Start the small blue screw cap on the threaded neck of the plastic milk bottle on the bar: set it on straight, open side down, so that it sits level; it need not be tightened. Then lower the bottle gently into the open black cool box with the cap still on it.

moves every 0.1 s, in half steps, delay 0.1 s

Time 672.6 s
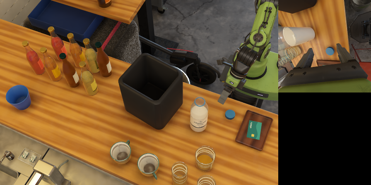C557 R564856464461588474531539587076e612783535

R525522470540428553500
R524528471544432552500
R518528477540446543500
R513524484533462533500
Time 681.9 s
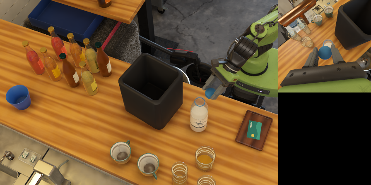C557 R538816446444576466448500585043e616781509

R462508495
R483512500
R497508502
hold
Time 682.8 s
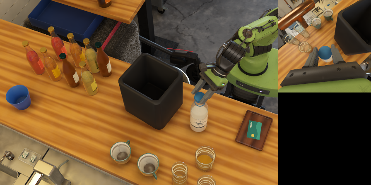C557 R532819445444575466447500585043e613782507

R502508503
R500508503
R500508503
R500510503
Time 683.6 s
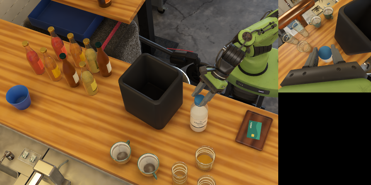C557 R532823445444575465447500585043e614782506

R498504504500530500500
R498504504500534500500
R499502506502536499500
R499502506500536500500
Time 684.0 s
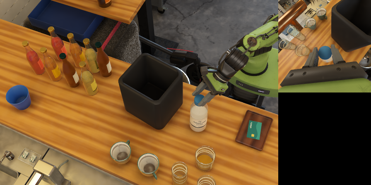C557 R532823445439575476464500593043e616784501

R498502504500524500500
hold
hold
hold
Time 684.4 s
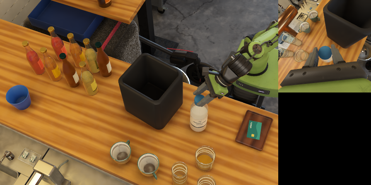C557 R531823446436575487481500598043e616787497

R500502503500500500540
R500502503500500500540
R500502503500500500540
R498502501502500499540
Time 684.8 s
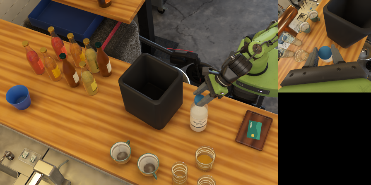C557 R532823446436575487481501598043e617787497

R498502501502500499540
R498498504500500500531
hold
hold
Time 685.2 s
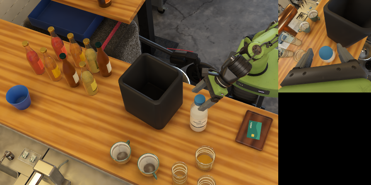C557 R531824445436576487481500598086e616787497

R501510504
R500532503500500503500
R498550504499498506500
R499560506499498506500
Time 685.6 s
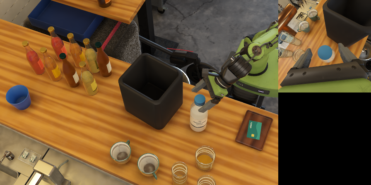C557 R531829446435575487480500598088e619788496

R501560504499500506500
R501550504499500506500
R501534504
hold
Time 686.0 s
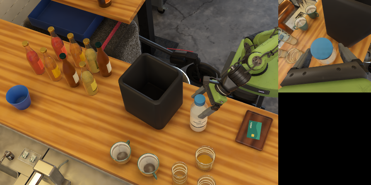C557 R531840446432572486480500598088e623790493

R498500504498500501500
hold
R498498504500500500460
R500498503500500500460
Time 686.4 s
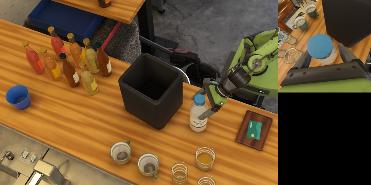C557 R531842446432572486480500598088e623791493

R500498503500500500460
hold
hold
R498498504500500500460
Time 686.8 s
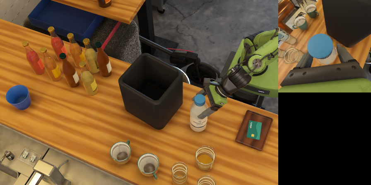C557 R531842446432572486480500598073e623791493

R498498504500500500490
R498498504500500500490
R498498504500500500490
hold
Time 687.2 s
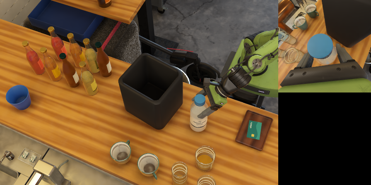C557 R531842446432572486480500598073e623791493

hold
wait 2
R498480504
R499460506
R499432508
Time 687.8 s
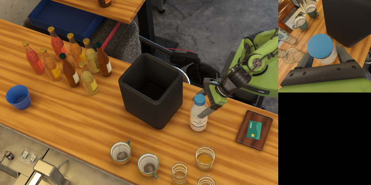C557 R531840446432572486480499598073e623791493

R500412510
R499398513
R496394515497498502500
R494394516
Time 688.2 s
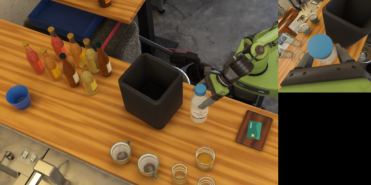C557 R532822448432572486480499598073e621787497

R493392517498498504500
R491392521499498506500
R486394522496496505500
R480400527496496505500
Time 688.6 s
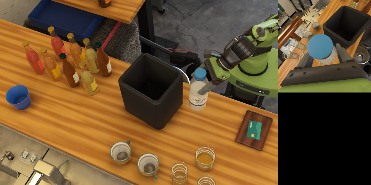C557 R530798451431571485478499597073e611783503

R474406533497498507500
R473424531496500508500
R477444526496500508500
R488468514
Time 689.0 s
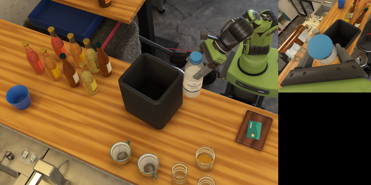C557 R525784457429568483477500597073e602783505

R497486507
hold
hold
hold
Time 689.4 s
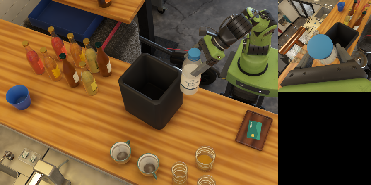C557 R524782457428567483477500597073e599783506

hold
hold
R502496506
hold
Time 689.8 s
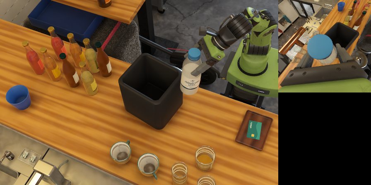C557 R524782458428567483477500597073e599783506

hold
hold
R489480515500500503500
R475468527499500506500
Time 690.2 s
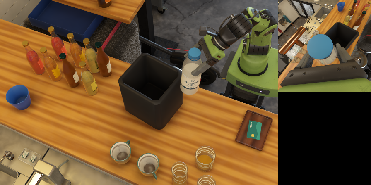C557 R524782458428567483477500597073e599783506

R454462542497502507500
R437464552497504510500
R422480560499506508500
R416496557497508507500
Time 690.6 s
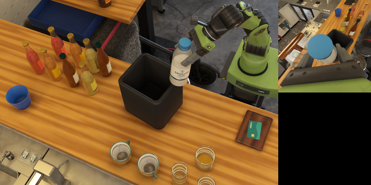C557 R513775466424563484479500598073e591784508

R414518551500512503500
R418536543500516500500
R424554534500520497500
R434566527501520494500
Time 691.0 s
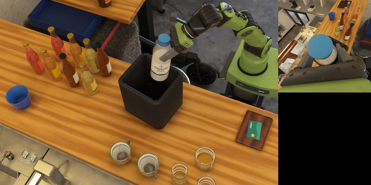C557 R495781476423563491488500599073e581787510

R444576518500522493500
R452584512500522493500
R460590509500522493500
R467592506500522493500
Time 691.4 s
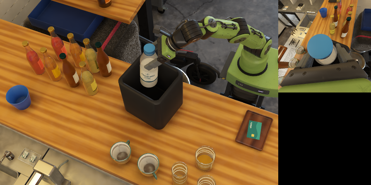C557 R482799479425567503504500600073e575791506

R473594504500524493500
R478592503500522493500
R482588503498520494500
R488580504499516496500
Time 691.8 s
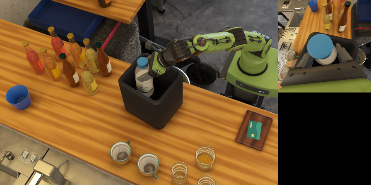C557 R475819480430570514520500598073e572797500

R492564503500512497500
R498548504500508500500
R501534502
R504524502500502500500
